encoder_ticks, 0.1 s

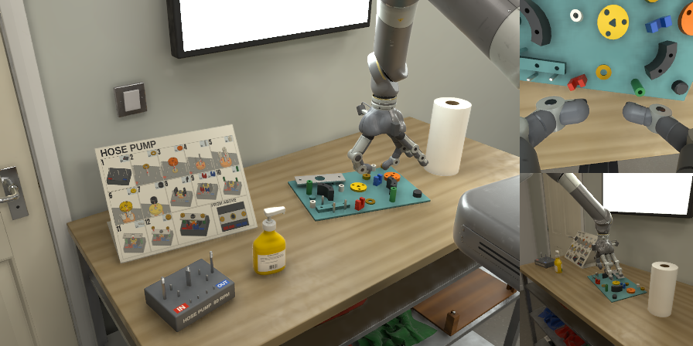R joints -22 51 -38 102 30 50 43, 609 -62 939, 0 0 -100, -8 -100 0, 34, tips 0 -30 158, 30 124 157, 0 27 160, -30 124 157. Torso joints 876. Base. Camera -308 716 1535, 80 -38 -46, -44 -90 -1
1796,2625,1620,3204,2391,2622,2536,34,0,-30,158,30,124,157,0,27,160,-30,124,157,876,0,0,2048

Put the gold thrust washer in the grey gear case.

1784,2650,1604,3197,2425,2627,2616,34,0,-30,158,30,125,157,0,27,160,-30,125,157,876,0,0,2048
